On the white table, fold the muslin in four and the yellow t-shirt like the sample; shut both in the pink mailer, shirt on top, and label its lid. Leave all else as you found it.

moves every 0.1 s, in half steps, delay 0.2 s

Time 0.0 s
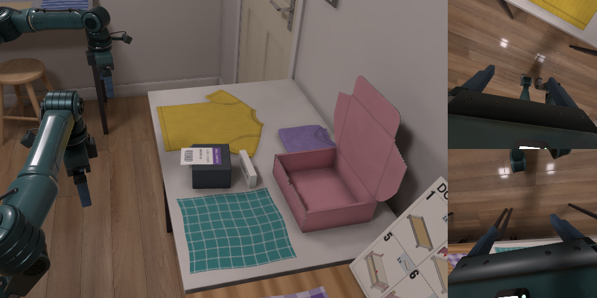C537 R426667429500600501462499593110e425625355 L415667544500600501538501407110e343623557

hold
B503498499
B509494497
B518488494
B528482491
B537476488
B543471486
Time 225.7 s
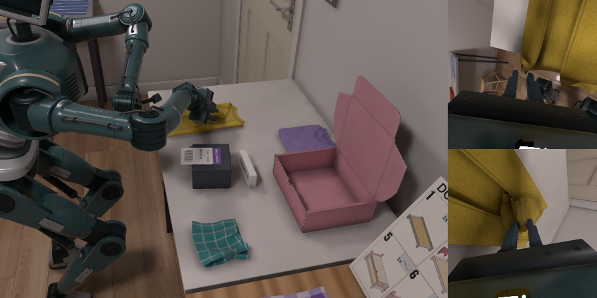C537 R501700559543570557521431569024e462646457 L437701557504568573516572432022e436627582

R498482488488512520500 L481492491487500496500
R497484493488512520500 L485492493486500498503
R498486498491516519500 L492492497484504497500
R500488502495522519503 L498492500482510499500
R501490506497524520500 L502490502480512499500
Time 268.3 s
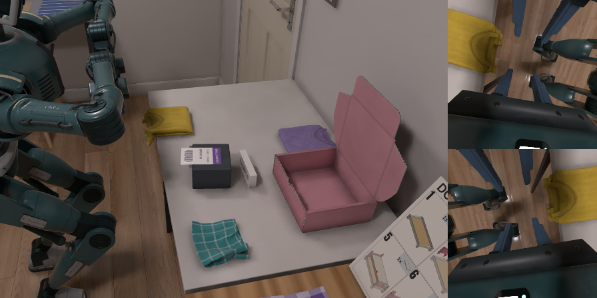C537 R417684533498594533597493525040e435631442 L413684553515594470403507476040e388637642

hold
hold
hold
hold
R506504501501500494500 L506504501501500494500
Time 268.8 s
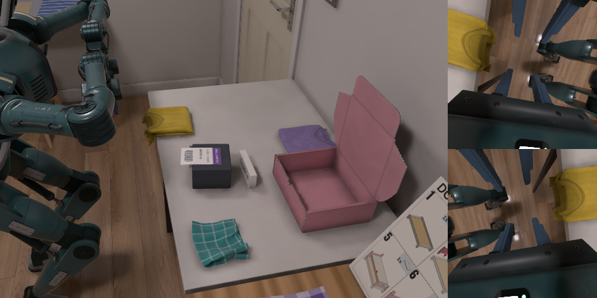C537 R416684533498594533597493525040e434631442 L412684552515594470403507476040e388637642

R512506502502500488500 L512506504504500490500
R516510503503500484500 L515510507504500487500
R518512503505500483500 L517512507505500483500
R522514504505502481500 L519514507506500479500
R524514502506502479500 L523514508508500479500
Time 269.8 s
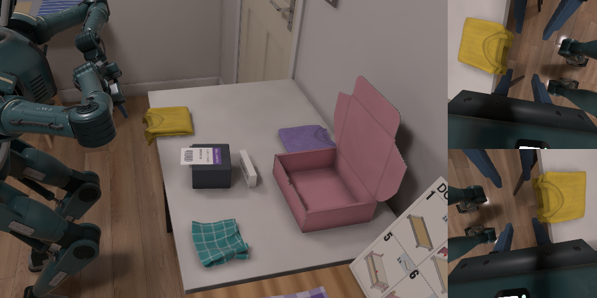C537 R425690534524589538591466523041e435633442 L420690555540589478409535478043e389639642

R528518503507500473500 L527516511508500475500
R526514504506500475500e505516507 L525516508508500475500
R524514504504502476500e509512510 L523514508508500477500
R522514504504502478500 L521514508506500479500
R520514503503500480500 L521512508505500481500
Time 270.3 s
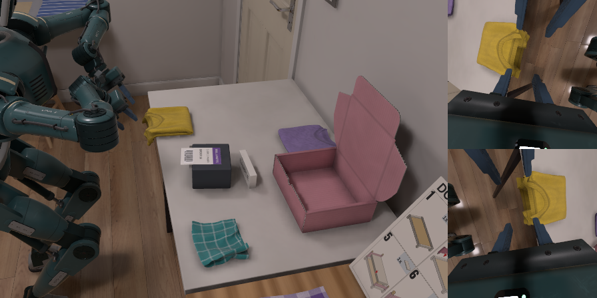C537 R433694535547577542579441519043e437638445 L428695558561577484421559481043e390644641

R518510503503500484500 L517512505505500485500
R514508502502500488500 L513508504504500488500
R510504502501500492500 L506506503503500492500
hold
L500500500
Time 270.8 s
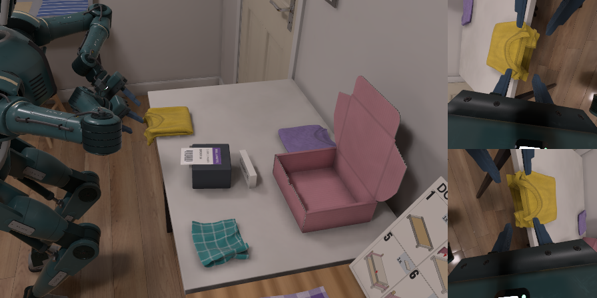C537 R437697536558569544570430517043e437642446 L432697559571569487430570484043e390648640

hold
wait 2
R504504503502500500500 L504504499
R507510505502500500503 L508508499498500500503
R511514506502500500500 L514514498
R513514508502498498500 L516516501498502500503
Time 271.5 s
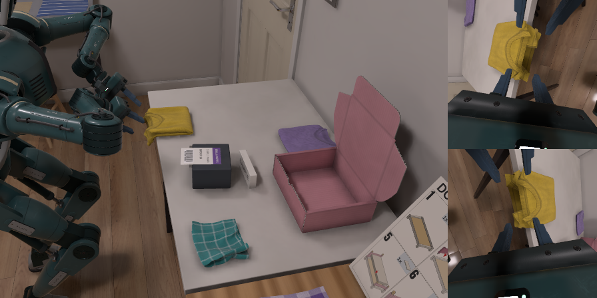C537 R438698536559568544569429517043e437642446 L433698559573568487431571484043e391649640

R517514507504498499500 L518516501498502498500
R519516507 L520514501496502497500
R523514508502498498500 L524514502
R525514508 L525514506498502498500e498498502
R524510504500498498500e500500498 L525510506501500496500e502496500
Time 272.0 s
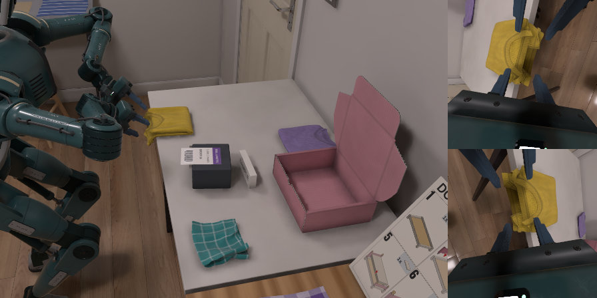C537 R443702538559566546568429515046e437646445 L438702559573566484432571483047e389652641

R524506504500500498500e500496502 L525506506
R525500506501500496500 L523500506500500498500
R521498506 L521498506500500498500
R517496505502500498500 L519496505500500498500
R515496505502500498492 L516496503500500498490
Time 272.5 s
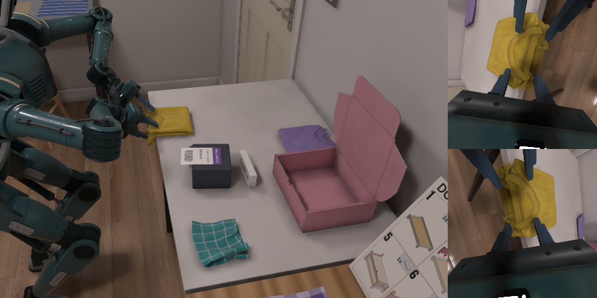C537 R449704539560565547567427516046e437646445 L444704560574565484433573484047e390651641

R510498502
L504498501
R502498500
R500498500
hold
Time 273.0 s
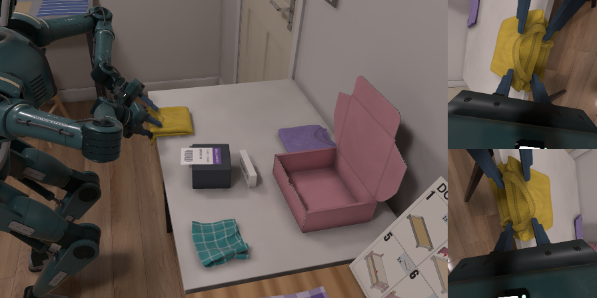C537 R452703540560564548566426515038e437646445 L447703561575564485434574484038e390650641

R500500500500500500490 L500500500500500500490
hold
hold
hold
R502498500500500500494 L500500500500500500495
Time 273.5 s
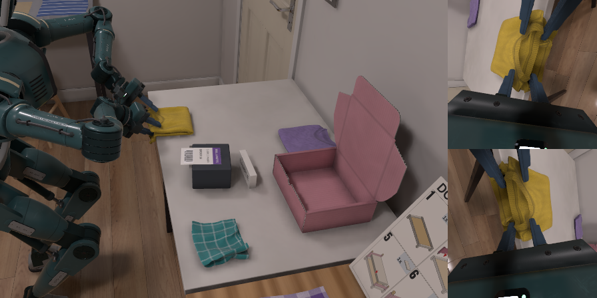C537 R452703540560564548566426515029e437646445 L447703561575564485434573484028e390650641

hold
hold
hold
R500502500500500500494 L500500500500500500494
hold
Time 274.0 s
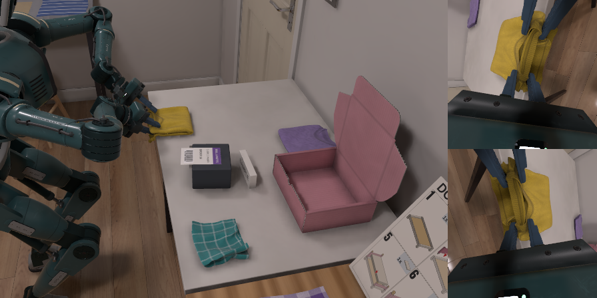C537 R452703540560564548566426515023e437645445 L447703561575564485434573484023e390650641

hold
hold
R502502500500500500494 L500500500500500500494
R500502500
L498502500
hold
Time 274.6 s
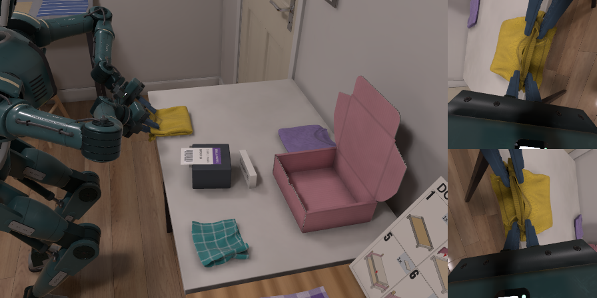C537 R452703540560564548566426515012e437646445 L447703561575564485434574484012e390650641

R500500500500500500496 L500502502500500500496
R500502500 L500500500
R498502500 L498502500
R496504499 L496502499
L496504499
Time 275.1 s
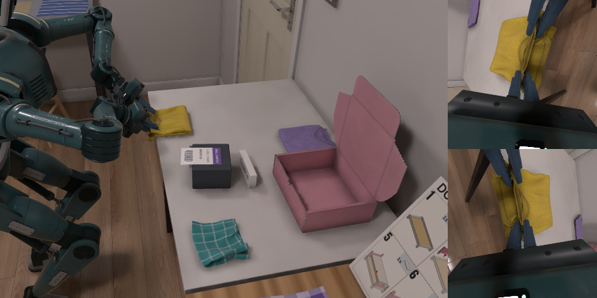C537 R452703540560564548566426515007e437646445 L447703561575564485434574484008e390651641

R498502500
hold
hold
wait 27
L502498500500500500507
L506496501500502500521
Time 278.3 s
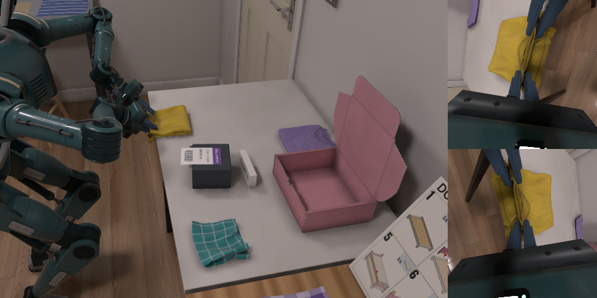C537 R451703540560564548566426515007e437646445 L446704561575564485434574484008e390651641

L506496499
L502500498500502500513
L499506494
L495508493498504500504
L495506491496504499500
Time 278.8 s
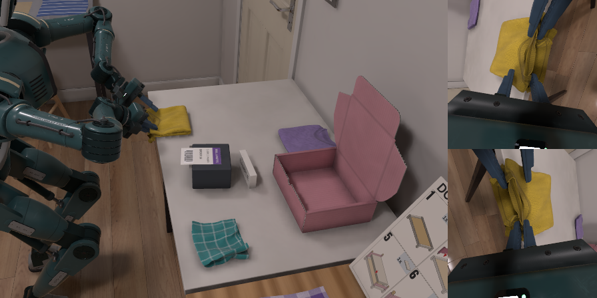C537 R451703540560564548566426515007e437646445 L447703561575564484434574485036e390651641

L497504491496504499500
L501502492496504499500
L503502492496504499500
L501500492496504499500
L501500494
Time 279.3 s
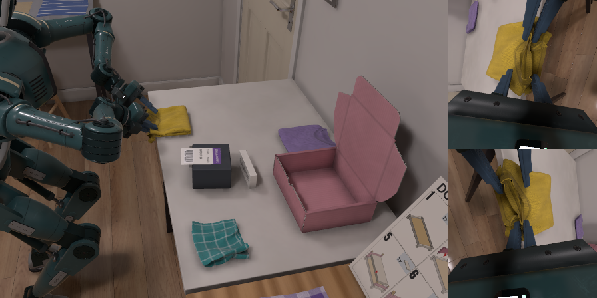C537 R451703540560564548566426515007e437646445 L446704559575563479434574485040e389652641

L501500494498502500500
L503500494496504499503
hold
L502500498498502498500
L502498498500502498496
